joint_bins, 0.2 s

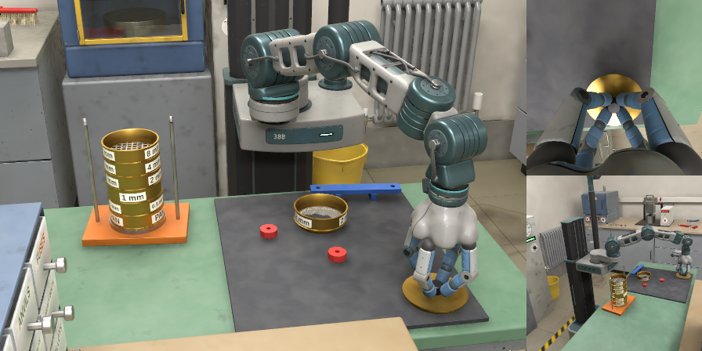R joints 12 -36 65 46 1 69 -19, 712 177 37, 0 0 -100, 74 67 0, 18, tips 0 -18 157, 18 0 157, 0 18 157, -19 0 157. Torso joints 575. Base. Camera 1612 -211 707, -89 10 -45, 11 99 0

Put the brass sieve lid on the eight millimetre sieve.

128 128 126 128 128 130 128 5 128 128 128 128 128 128 128 128 128 128 128 128 128 128 128 128
